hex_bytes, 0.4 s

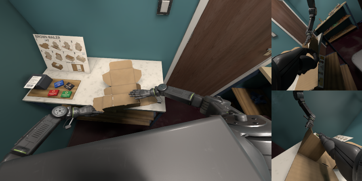R 23 657 303, -49 86 -13, -87 -48 8, 23, tips 42 89 62, 23 121 81, 3 129 86, -15 122 82, -34 105 70. L -286 642 182, 28 96 10, -90 29 -32, 0, tips 28 -66 79, 24 -92 102, 5 -34 54, -8 -31 50, -19 -32 46. Base. Camera 669, 0 86 51, 100 0 0

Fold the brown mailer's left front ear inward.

800800800800800800B228008008008008008008008008008008008008008008005646698CD80781B821FFF800800800800800800800800800800800800800800800800800800
